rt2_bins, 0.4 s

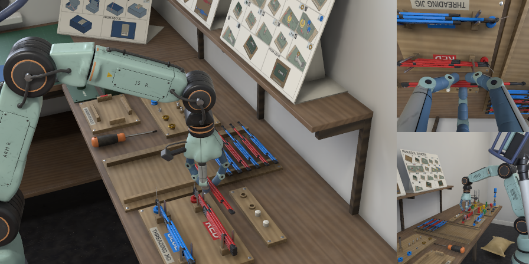R 470 -97 103, 6 0 -100, 47 88 3, 18, tips 0 -16 146, 13 6 146, -18 10 147. Base. Camera 73 -1149 952, 29 80 -53, 93 -36 -4

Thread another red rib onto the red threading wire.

0 120 94 119 127 126 122 248 128 128 128 128 128 128 128 128 128 128 128 128
